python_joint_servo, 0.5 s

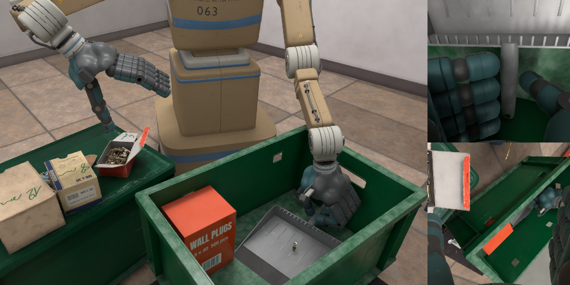R joints 27 75 105 109 -83 -63, 529 -322 551, 2 60 -80, 8 79 60, 156, tips 0 -96 181, 43 93 184, 14 93 184, -14 93 184, -43 93 184. L joints 62 5 40 -3 -78 48, 703 185 212, 5 16 -99, -83 -54 -13, 26, tips 0 42 180, 43 -10 145, 14 -10 145, -14 -10 145, -43 -10 145. Torso joints 88. Camera 1310 -290 931, -81 19 -55, 22 98 0
right.servo_j([0.470, 1.304, 1.824, 1.901, -1.451, -1.097])
right.gripper.move(0.156)
right.move_thumb(0.000, -0.096, 0.181)
right.move_index(0.043, 0.093, 0.184)
right.move_middle(0.014, 0.093, 0.184)
right.move_ring(-0.014, 0.093, 0.184)
right.move_little(-0.043, 0.093, 0.184)
left.servo_j([1.077, 0.092, 0.707, -0.049, -1.358, 0.840])
left.gripper.move(0.026)
left.move_thumb(0.000, 0.042, 0.180)
left.move_index(0.043, -0.010, 0.145)
left.move_middle(0.014, -0.010, 0.145)
left.move_ring(-0.014, -0.010, 0.145)
left.move_little(-0.043, -0.010, 0.145)
torso.move(0.088)

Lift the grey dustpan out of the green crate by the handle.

right.servo_j([0.471, 1.302, 1.823, 1.900, -1.452, -1.097])
left.servo_j([1.084, 0.097, 0.655, -0.045, -1.310, 0.840])
left.move_thumb(0.000, 0.043, 0.180)
left.move_middle(0.014, -0.009, 0.145)
left.move_ring(-0.014, -0.009, 0.145)
